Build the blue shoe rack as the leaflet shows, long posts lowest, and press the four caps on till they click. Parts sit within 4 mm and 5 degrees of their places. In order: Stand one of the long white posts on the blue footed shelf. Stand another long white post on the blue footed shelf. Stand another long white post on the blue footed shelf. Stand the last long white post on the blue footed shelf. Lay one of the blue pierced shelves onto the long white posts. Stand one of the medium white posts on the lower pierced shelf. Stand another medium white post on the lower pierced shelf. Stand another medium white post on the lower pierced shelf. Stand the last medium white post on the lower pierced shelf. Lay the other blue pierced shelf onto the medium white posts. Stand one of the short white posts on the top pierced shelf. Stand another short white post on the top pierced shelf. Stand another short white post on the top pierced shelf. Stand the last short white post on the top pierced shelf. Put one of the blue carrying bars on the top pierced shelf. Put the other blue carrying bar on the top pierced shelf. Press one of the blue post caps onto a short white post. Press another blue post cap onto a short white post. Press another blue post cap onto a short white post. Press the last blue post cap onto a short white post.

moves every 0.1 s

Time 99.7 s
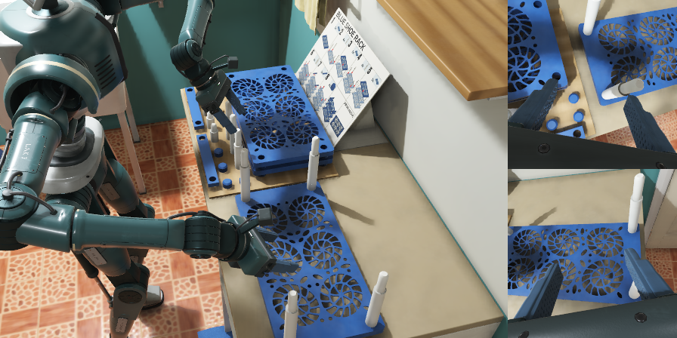C543 R515709415565567535546502411076e406655389 L490712522555582484476496403081e463654605

R501504557500502508534 L508506554498495502500
R501507557500502509500 L510508554498494502500e474502549
R500509556500502509500 L512509554498494502500e472501543
R500510556499502509500 L513510553498494501500
R500512556499502509500 L514512553497494501500
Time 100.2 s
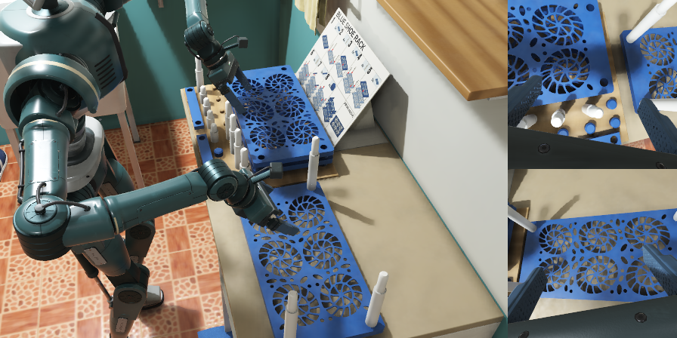C543 R515712444556577532542507410110e419666391 L496716550554583486486492401110e449656630

R499513556500503510500 L514512552497493502500
R499514556500503510500 L515512552497493502500e469505529
R498514556500502510500 L515513551497493501500e471503524
R498514556500502510500 L515512552497493501500e472501521
R498514556500502510500 L514512552497493501500
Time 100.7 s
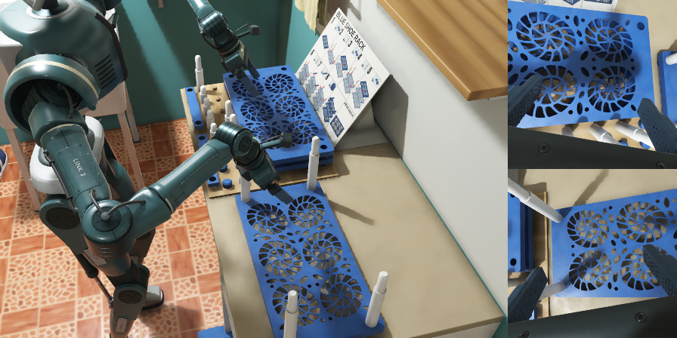C543 R515719474543586530536514408110e440680403 L504723578553584487499486401110e433659645

R498514555500502509500 L514511552497493501500
R498514555500502509500 L514512552497493501500
R498515555501502509500 L515511552497494501500
R498515555501502509500 L514511552497494501500
R497515555501502508500 L514511552497494501500e488499506
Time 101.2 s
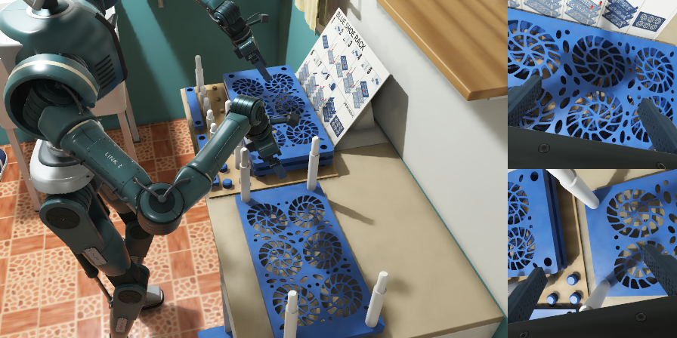C543 R514727503529591529529520407110e457689425 L511728605553584489511480403110e422661651

R497515555501502507500 L513511552497494500500
R497516555501501507500 L514511552498495500500
R498515554500501507500 L513511551498495500500
R499515551500501506500 L513511547498496500500
R499515547501501504500 L511511542498497500500
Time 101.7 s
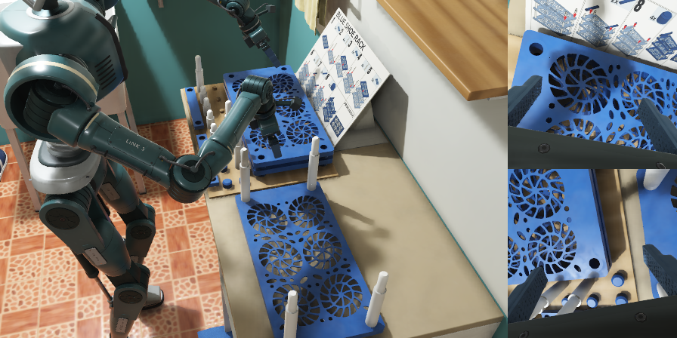C543 R512735531517594529524524406110e467693450 L519734632554584489520475405110e420663652

R498515537501501503500 L509513533499498500500
R499515527501501502500 L506514524500498500500
R500515514 L504514512
R500514505 L501512504
R500509500 L500508500
